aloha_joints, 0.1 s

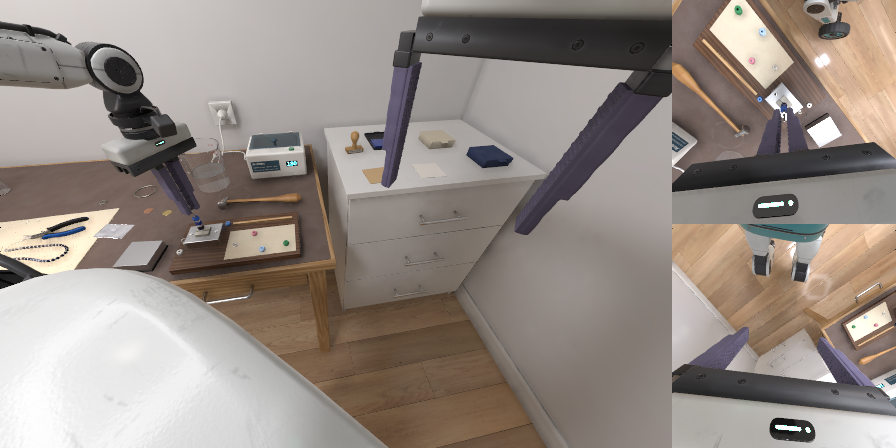R joints 134 2 -96 75 -46 97 -106, 368 51 309, 0 0 -100, 0 100 0, 128. L joints 27 124 -38 109 117 -76 97, 282 541 129, 0 0 -100, -98 -18 0, 11. Torso joints 228. Camera 138 45 451, 60 40 -69, 55 -83 0
[0.468, 2.157, -0.657, 1.896, 2.037, -1.321, 1.693, 0.09, 2.344, 0.030, -1.677, 1.317, -0.802, 1.691, -1.847, 1.00, 0.228]

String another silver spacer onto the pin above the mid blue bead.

[0.462, 2.143, -0.684, 1.914, 2.011, -1.282, 1.709, 0.05, 2.343, 0.029, -1.677, 1.316, -0.803, 1.691, -1.848, 1.00, 0.227]
